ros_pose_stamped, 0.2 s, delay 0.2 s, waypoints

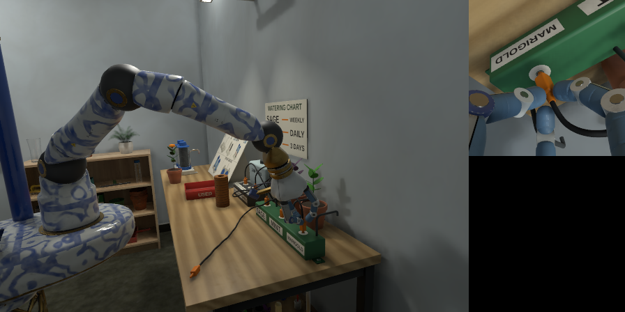R 552 -415 91, 41 -5 -91, 89 25 39, 12, tips 0 -10 142, 15 7 144, -15 7 145. Base. Camera 37 -853 384, 57 81 -17, 81 -58 -5
pose: {position: {x: 0.5516, y: -0.4148, z: 0.0911}, orientation: {x: 0.604, y: 0.768, z: 0.109, w: 0.180}}
gripper: {position: 0.0123}
thumb: {thumb_x: 0.0000, thumb_y: -0.0096, thumb_z: 0.1419}
index: {index_x: 0.0147, index_y: 0.0068, index_z: 0.1442}
middle: {middle_x: -0.0150, middle_y: 0.0071, middle_z: 0.1446}
base: {forward: 0.0000, left: 0.0000, turn_left: 0.000}

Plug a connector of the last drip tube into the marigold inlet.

pose: {position: {x: 0.5547, y: -0.4155, z: 0.0994}, orientation: {x: 0.466, y: 0.876, z: -0.039, w: 0.119}}
gripper: {position: 0.0218}
thumb: {thumb_x: 0.0000, thumb_y: -0.0183, thumb_z: 0.1461}
index: {index_x: 0.0166, index_y: 0.0087, index_z: 0.1463}
middle: {middle_x: -0.0171, middle_y: 0.0093, middle_z: 0.1467}
base: {forward: 0.0002, left: 0.0000, turn_left: 0.000}
